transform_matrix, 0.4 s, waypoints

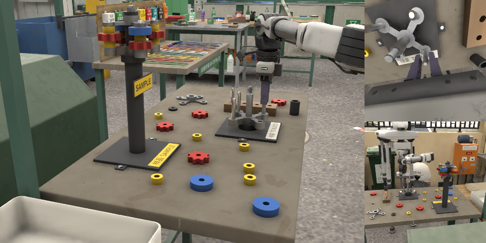R 674 -162 942, 0 0 -100, -30 -95 1, 19. Base. Camera 903 982 1265, 2 -94 -33, -100 -2 0
matrix: 0.954 -0.298 -0.005 0.674 -0.298 -0.954 -0.005 -0.162 -0.003 0.006 -1.000 0.942; gripper: 0.019
base: 0.000 0.000 0.000

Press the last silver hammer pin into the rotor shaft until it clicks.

matrix: 0.954 -0.298 -0.003 0.674 -0.298 -0.954 0.005 -0.162 -0.005 -0.004 -1.000 0.951; gripper: 0.034
